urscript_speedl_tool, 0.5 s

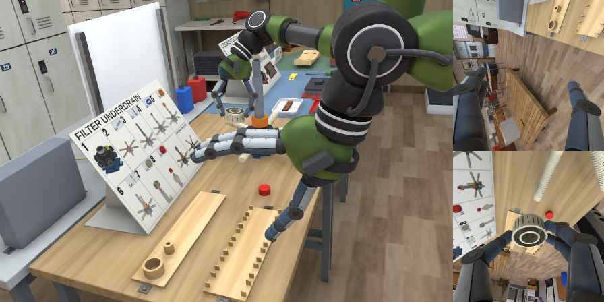R -15 382 988, -11 94 -32, 99 13 2, 47, tips 0 -32 145, 12 33 147, -12 32 147. L -8 274 418, -81 56 18, 55 83 -12, 126, tips 0 75 145, 12 -74 147, -12 -74 147. Base. Camera 590, -4 45 89, 100 10 0

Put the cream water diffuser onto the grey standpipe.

speedl(in_tool([0.117, 0.079, -0.258, 0.03, 0.11, 0.29]), a=5) # right
rq_move(190) # right
set_thumb([0.000, 0.000, 0.000]) # right
set_index([0.000, 0.000, 0.000]) # right
set_middle([0.000, 0.000, 0.000]) # right
speedl(in_tool([0.000, 0.000, -0.001, 0.00, 0.00, 0.00]), a=5) # left
rq_move(0) # left
set_thumb([0.000, 0.000, 0.000]) # left
set_index([0.000, 0.000, 0.000]) # left
set_middle([0.000, 0.000, 0.000]) # left
set_base([0.000, 0.000, 0.000])
